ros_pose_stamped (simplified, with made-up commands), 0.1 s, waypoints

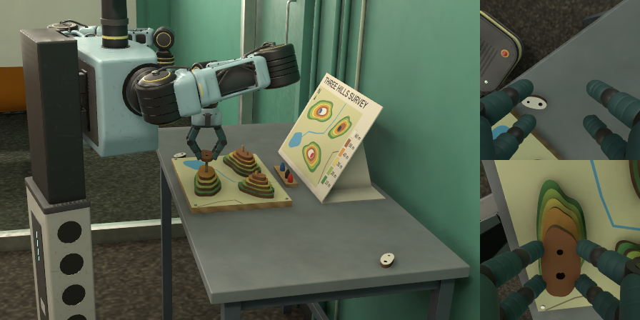R 310 32 930, 0 0 -100, 92 -40 0, 25, tips 18 -20 130, 19 21 131, -19 21 131, -19 -20 131. L 342 401 966, 0 0 -100, 78 63 0, 46, tips 19 31 131, 19 -31 131, -19 -31 131, -19 30 131. Base. Camera -436 -1490 1521, 46 82 -34, 88 -48 3
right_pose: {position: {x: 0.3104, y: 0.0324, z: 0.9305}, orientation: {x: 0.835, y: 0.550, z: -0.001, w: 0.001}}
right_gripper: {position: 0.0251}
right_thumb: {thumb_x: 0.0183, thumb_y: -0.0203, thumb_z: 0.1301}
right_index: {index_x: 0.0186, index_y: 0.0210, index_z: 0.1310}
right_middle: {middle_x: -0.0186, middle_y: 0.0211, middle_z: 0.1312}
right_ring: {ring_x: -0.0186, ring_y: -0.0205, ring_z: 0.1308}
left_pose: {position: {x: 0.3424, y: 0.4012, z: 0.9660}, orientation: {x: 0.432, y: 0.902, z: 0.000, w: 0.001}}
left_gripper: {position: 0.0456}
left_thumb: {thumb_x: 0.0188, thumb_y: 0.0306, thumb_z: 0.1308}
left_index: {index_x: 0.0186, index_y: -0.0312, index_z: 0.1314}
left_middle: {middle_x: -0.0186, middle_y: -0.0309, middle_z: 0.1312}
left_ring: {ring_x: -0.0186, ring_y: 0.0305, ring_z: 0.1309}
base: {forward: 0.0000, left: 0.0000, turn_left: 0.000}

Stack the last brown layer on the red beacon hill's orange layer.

right_pose: {position: {x: 0.3094, y: 0.0319, z: 0.9267}, orientation: {x: 0.838, y: 0.546, z: -0.006, w: 0.010}}
right_gripper: {position: 0.0106}
right_thumb: {thumb_x: 0.0179, thumb_y: 0.0039, thumb_z: 0.1190}
right_index: {index_x: 0.0186, index_y: -0.0189, index_z: 0.1067}
right_middle: {middle_x: -0.0186, middle_y: -0.0196, middle_z: 0.1063}
right_ring: {ring_x: -0.0186, ring_y: 0.0181, ring_z: 0.1070}
left_pose: {position: {x: 0.3424, y: 0.4009, z: 0.9655}, orientation: {x: 0.434, y: 0.901, z: 0.001, w: 0.000}}
left_gripper: {position: 0.0460}
left_thumb: {thumb_x: 0.0188, thumb_y: 0.0307, thumb_z: 0.1311}
left_middle: {middle_x: -0.0186, middle_y: -0.0307, middle_z: 0.1312}
left_ring: {ring_x: -0.0186, ring_y: 0.0314, ring_z: 0.1310}
base: {forward: 0.0001, left: 0.0001, turn_left: 0.000}
